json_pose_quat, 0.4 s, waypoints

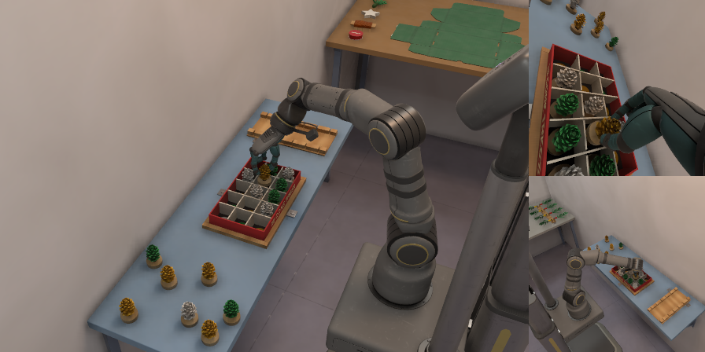R 449 -93 77, 0 0 -100, 70 71 0, 14, tips 12 20 105, 13 56 105, 5 37 53. Base. Camera 13 876 966, 31 -69 -65, -91 -41 0
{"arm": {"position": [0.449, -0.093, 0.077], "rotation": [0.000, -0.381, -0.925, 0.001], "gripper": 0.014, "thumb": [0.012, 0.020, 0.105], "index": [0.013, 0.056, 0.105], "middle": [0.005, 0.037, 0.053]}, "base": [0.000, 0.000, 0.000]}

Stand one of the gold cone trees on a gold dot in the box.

{"arm": {"position": [0.449, -0.093, 0.050], "gripper": 0.000, "thumb": [0.012, 0.026, 0.103], "index": [0.014, 0.050, 0.104]}}
